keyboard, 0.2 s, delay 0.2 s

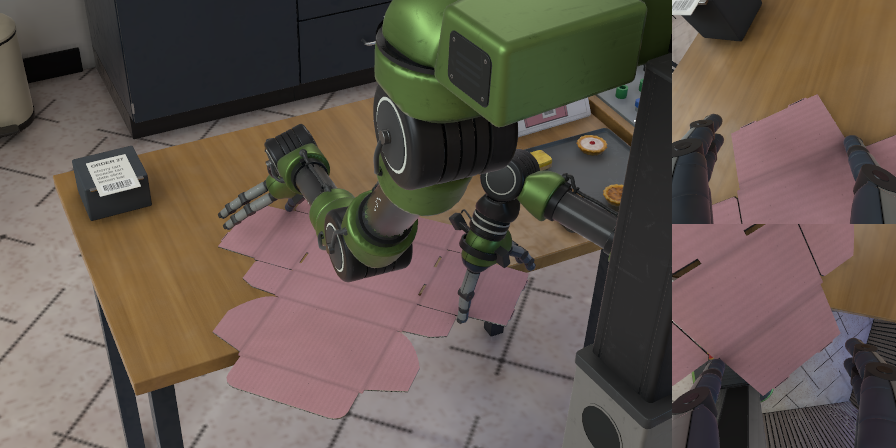R 247 1175 1325, 21 95 21, 75 -30 59, 126, tips 0 -75 146, 12 74 147, -12 74 147. L -157 1172 1536, -55 80 26, 72 30 62, 126, tips 0 75 145, 12 -74 147, -12 -74 147. Base. Camera 2009, -1 62 79, 100 1 0

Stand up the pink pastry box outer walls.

R> d18 w23 e5 L> a13 s30 k1 q2 l1
